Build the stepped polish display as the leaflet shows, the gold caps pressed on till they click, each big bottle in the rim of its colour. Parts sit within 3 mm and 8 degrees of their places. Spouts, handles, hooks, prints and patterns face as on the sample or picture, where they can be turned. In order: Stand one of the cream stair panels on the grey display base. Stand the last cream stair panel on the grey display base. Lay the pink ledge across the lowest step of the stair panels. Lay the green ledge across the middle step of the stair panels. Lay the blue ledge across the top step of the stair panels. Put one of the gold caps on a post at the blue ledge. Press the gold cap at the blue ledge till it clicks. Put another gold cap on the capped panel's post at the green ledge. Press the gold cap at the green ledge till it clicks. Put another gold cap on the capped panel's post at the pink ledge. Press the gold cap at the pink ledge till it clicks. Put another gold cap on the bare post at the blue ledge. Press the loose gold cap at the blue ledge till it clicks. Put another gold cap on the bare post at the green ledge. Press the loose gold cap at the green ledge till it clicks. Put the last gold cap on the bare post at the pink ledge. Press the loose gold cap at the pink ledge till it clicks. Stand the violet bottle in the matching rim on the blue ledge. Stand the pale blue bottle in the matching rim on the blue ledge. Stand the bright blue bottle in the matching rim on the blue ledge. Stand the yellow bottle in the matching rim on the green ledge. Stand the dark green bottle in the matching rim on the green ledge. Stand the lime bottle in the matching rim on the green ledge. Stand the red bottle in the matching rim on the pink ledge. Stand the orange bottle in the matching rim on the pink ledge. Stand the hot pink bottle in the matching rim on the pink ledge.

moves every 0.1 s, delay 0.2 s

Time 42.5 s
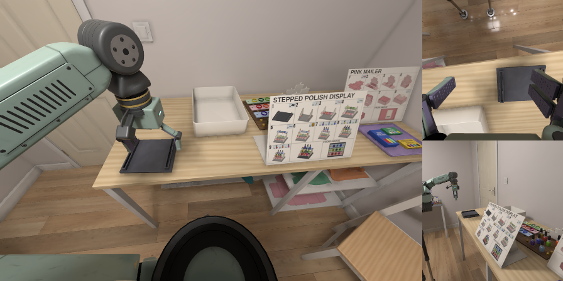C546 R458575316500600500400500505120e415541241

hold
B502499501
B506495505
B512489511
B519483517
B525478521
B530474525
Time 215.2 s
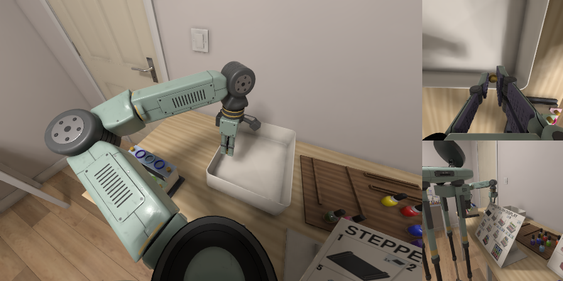C546 R513596332499600492464493407013e431552304

B494494521
hold
hold
hold
hold
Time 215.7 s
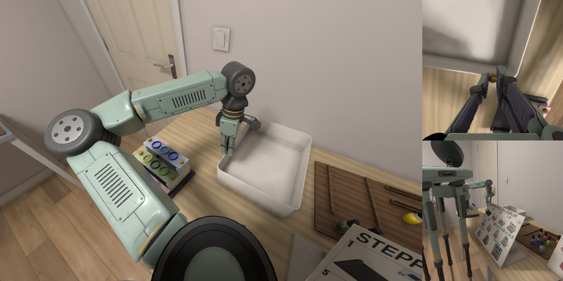C546 R513596332499600492464492407013e431552304

hold
R493500500
R485499499
R471498498500503500500e482492472
R460497498500507500500e477493463
R452496498501511500500e475496457
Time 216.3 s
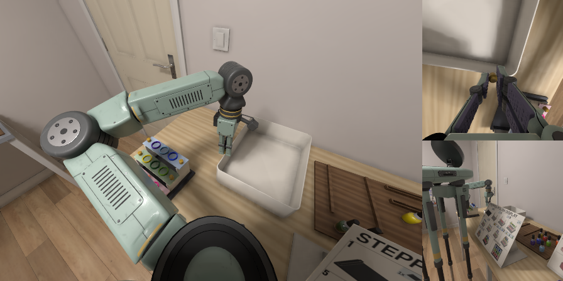C547 R509596332499600492463493407013e427551298

R448497498501514500500e477496454
R447497497501516501500e481490451
R449497497501517501500e485496456
R452496498501518500500e489495458
R453497498501518500500e490502462
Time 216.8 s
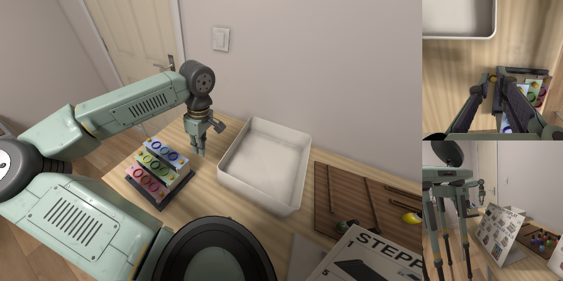C546 R483595331498600494443494418013e416549274

R454497497501518500500e492500463
R455497497501518500500e495499466
R453498498501519500500e497496466
R454500498501518500500e498499469
R451501498501518500500e498503472
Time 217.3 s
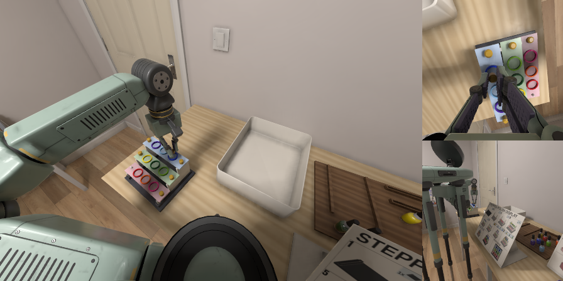C546 R456593330498600497418497443013e412549255

R450504498501518499500e499503474
R449508498501517499500e499505477
R449513497501515500500e497513481
R454521497501510500500e496519487
R461528498500506500500
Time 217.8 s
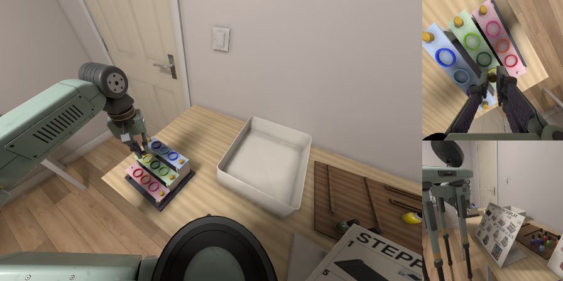C546 R432595329500600500405500469013e411552242

R474531499500503501500
R485529500
R494522500
R498514500
R501507500
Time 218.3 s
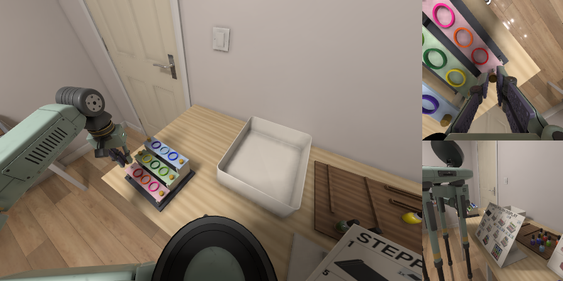C546 R416609328500600500403500476013e409561239

hold
hold
hold
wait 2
R499499501
hold
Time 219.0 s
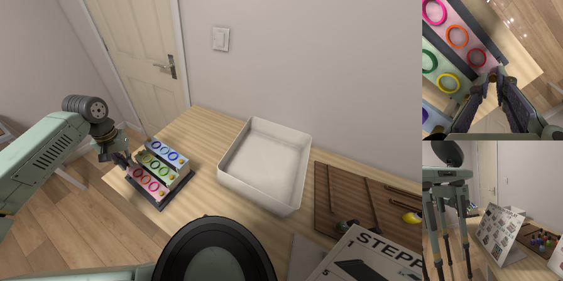C546 R416612328500600500403500476013e409562238

hold
hold
R502500500
R503501500
R502503501499500500500
R501506500
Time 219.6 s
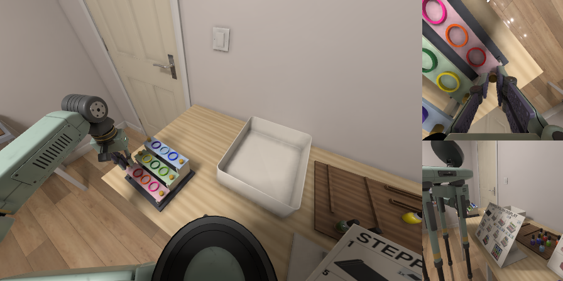C546 R417612328500600500403500476013e409562239

R500507500
R500508500
R500507500
R500506500
R500504500
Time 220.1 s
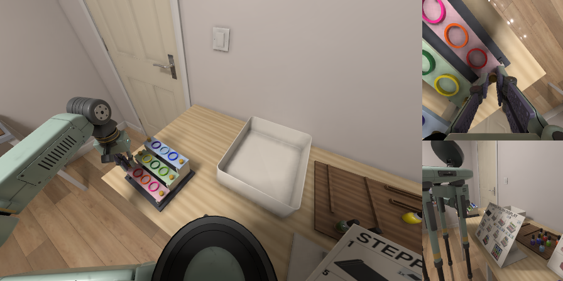C546 R417615328500600499403499476013e409563239

hold
hold
R500501500500500500510
R500501500500500500507
hold
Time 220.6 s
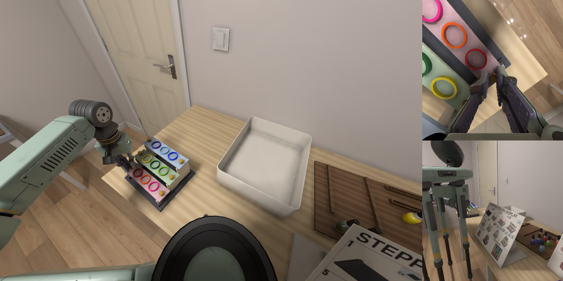C546 R417616328499600499403499476014e409564239

hold
R500497500
R500491500
R499489500
R496492499
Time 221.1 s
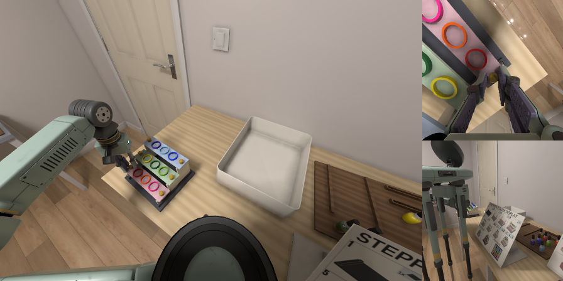C547 R417614328499600499403499476020e409563239

R495497499
hold
hold
R500500500500500500479
hold
hold
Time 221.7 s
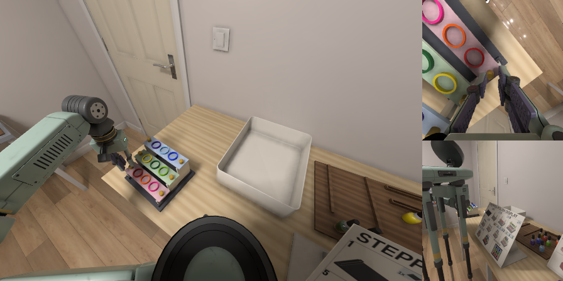C546 R416612328499600499403499476020e409562239

hold
hold
hold
hold
R500502500
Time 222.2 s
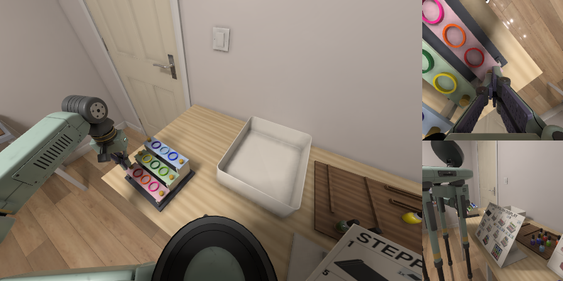C546 R416612328500600499403499476000e409562239

R500505500
R500510500
R500512500
R500515500
R500519500
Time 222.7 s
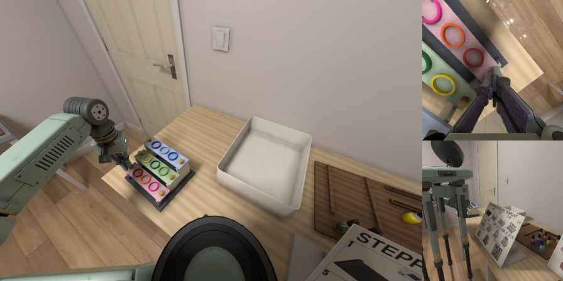C546 R415614328499600500403499476000e409563239

hold
hold
hold
R500511500
R501502500500500500500
